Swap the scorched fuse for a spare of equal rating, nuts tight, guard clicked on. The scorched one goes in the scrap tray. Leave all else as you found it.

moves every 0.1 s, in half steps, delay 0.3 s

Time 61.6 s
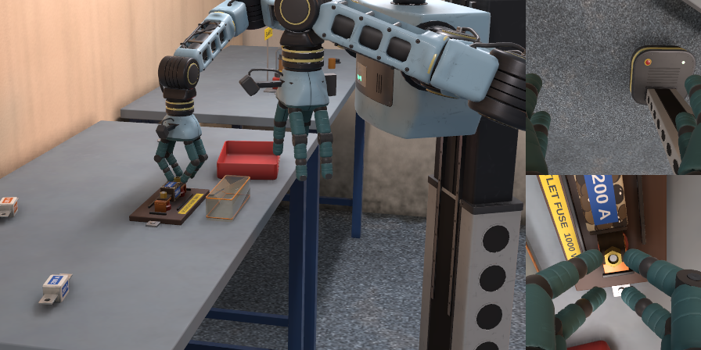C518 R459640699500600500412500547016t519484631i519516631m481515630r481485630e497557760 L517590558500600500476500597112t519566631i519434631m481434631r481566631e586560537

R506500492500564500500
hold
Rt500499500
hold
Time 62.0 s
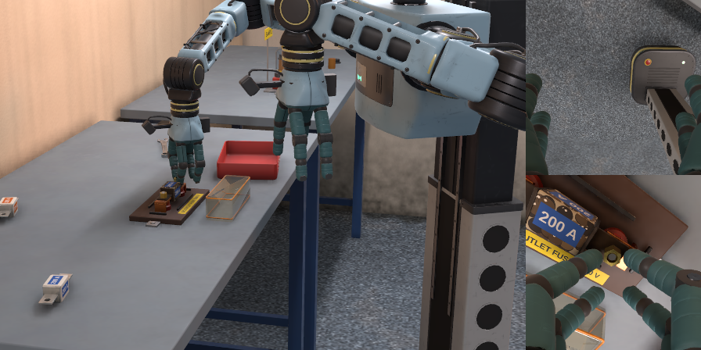C518 R462640697500600500469500595016t519484631i519516631m481516631r481484631e496556759 L517590558500600500476500597112t519566631i519434631m481434631r481566631e586560537

hold
Rt500498500
Rt500504500i500495500m500494500r500504500
R500498500500498500500
R500498500500494500500t500499500i500495500r500505500
R501498503500488500500t500501499i500498499m500497498r500502499
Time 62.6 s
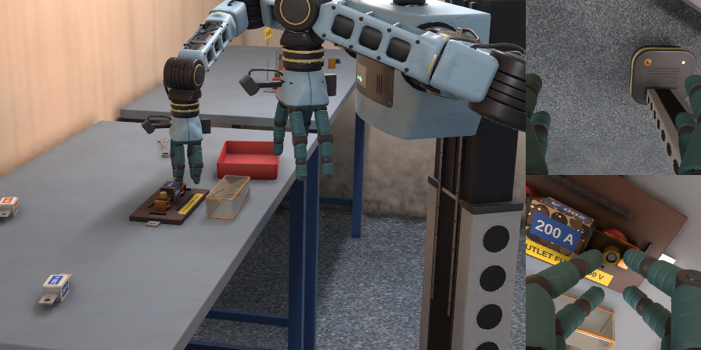C518 R462640696500600500475500597015t518485631i519516631m481516631r481484631e496556759 L517590558500600500476500597112t519566631i519434631m481434631r481566631e586560537

R499498506500468500500t500505498i500492496m500492496r500507497
R497500510500438500500t500509497i500486494m500488494r500511495
R494498512500404500500t500509497m500489495r500511495e504502506
R489498517500376500500t500509497i500486494m500491496r500509496e503498504
